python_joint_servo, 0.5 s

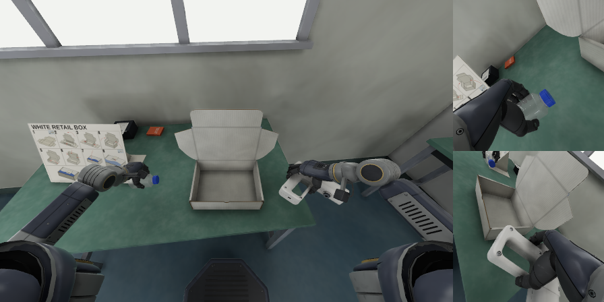R joints 93 69 -94 111 88 -58 -30, 407 -286 932, 4 4 -100, 73 68 5, 74, tips 15 4 125, 24 93 125, 6 93 125, -10 43 56, -22 42 51. L joints 90 60 -98 104 44 -56 26, 460 363 869, 0 0 -100, -100 -7 0, 43, tips 15 -17 124, 21 -75 125, 4 -75 125, -12 -74 122, -28 -73 109. Torso joints 592. Base. Head 0 48. Camera 111 -1 1451, 67 0 -75, 0 -100 0
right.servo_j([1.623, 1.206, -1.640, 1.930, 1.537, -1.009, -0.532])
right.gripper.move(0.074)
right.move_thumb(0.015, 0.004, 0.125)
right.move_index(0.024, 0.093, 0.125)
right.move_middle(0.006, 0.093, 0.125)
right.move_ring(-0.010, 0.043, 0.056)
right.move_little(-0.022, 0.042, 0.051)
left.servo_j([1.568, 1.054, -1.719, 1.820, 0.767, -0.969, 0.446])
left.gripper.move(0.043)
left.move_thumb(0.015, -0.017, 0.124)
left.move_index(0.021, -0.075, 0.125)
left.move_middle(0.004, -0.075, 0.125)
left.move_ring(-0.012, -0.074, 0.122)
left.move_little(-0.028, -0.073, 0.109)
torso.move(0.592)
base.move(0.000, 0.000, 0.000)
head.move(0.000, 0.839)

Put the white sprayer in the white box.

right.servo_j([1.361, 1.186, -1.684, 2.051, 1.443, -0.997, -0.412])
right.gripper.move(0.059)
right.move_thumb(0.016, 0.042, 0.119)
right.move_index(0.022, 0.072, 0.125)
right.move_middle(0.006, 0.075, 0.123)
right.move_ring(-0.011, 0.043, 0.056)
right.move_little(-0.021, 0.041, 0.052)
left.gripper.move(0.028)
left.move_thumb(0.014, -0.038, 0.119)
left.move_index(0.021, -0.064, 0.124)
left.move_middle(0.004, -0.070, 0.124)
left.move_ring(-0.012, -0.071, 0.122)
left.move_little(-0.028, -0.072, 0.109)
